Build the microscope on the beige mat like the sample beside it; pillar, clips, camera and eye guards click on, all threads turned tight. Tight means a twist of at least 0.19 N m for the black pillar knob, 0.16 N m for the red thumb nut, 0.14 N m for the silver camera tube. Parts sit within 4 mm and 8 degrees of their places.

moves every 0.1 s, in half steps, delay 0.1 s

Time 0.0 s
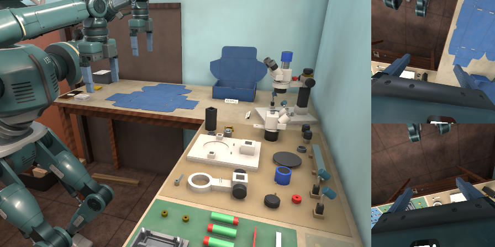C524 R437554435500600499534500594110e389516379 L455543519500600501533499594110e405504573

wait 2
R499500504503502500500
R496500513507504501500
R494500522514508502500e496498496
R493498529520512502500e493496493
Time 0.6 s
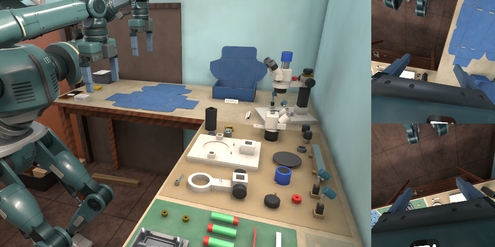C524 R437554437500600503536497593110e389516379 L455543519500600501533499594110e405504573

R492496536524516503500e492498491
R488494543529520507500e491498489
R487488550535524509500e489498488
R486480557539528511500e488498487
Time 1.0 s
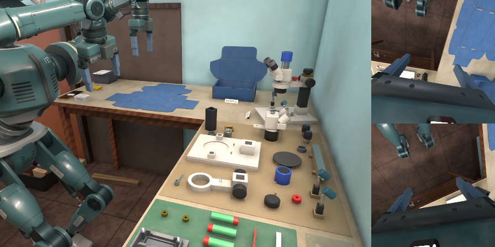C524 R434553446498597523549481585110e388515377 L455543519500600501533499594110e405504573

R484472563543532515500e485498484
R484462566548536521500e483498483
R487450566554542527500e483500480
R492440563556546531500e482500478
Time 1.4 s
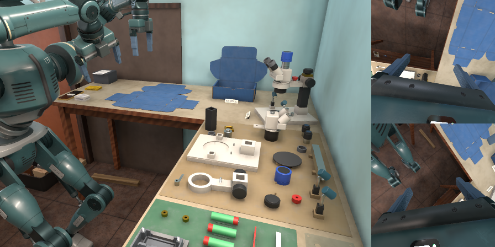C524 R431546459496584554571465560110e385515374 L455543519500600501533499594110e405504573

R499428558559550539500e480500480
R506416551561552546500e479500479
R515408537563554553500e477500477
R527402521566556561500e476500476
